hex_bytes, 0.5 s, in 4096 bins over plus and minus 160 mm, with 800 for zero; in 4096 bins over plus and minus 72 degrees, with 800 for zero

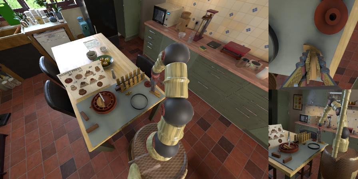R 214 855 582, 8 99 -6, 62 0 78, 13. Base. Camera 911, 0 83 56, 100 0 0

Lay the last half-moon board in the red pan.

8087DD767802800807FFE800800800
